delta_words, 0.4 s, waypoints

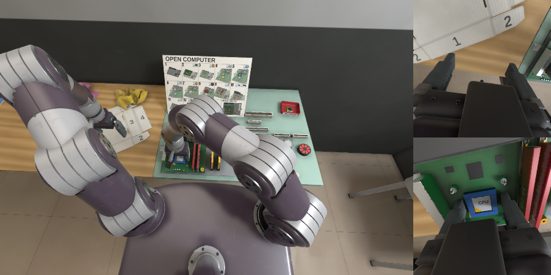R -124 784 324, 0 100 0, 100 0 -5, 66. L -400 655 383, 0 100 1, 100 0 -5, 94. Base. Camera 807, 0 88 48, 100 0 0

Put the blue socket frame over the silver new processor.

R left 1 up 19 tipaway 0 L left 1 B500500500
